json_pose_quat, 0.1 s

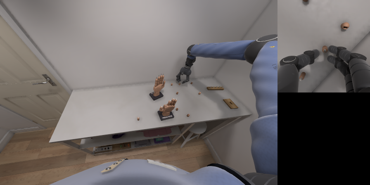R 949 -453 909, 0 0 -100, 74 68 0, 22, tips 0 -23 177, 15 22 178, -15 21 179. Base. Camera 137 -4 1609, 66 3 -75, 4 -100 0
{"arm": {"position": [0.949, -0.453, 0.909], "rotation": [0.000, -0.403, -0.915, 0.000], "gripper": 0.022, "thumb": [0.000, -0.023, 0.177], "index": [0.015, 0.022, 0.178], "middle": [-0.015, 0.021, 0.179]}, "base": [0.000, 0.000, 0.000]}

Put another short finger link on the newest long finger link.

{"arm": {"position": [0.949, -0.453, 0.905], "thumb": [0.000, -0.022, 0.177], "index": [0.015, 0.021, 0.178]}}
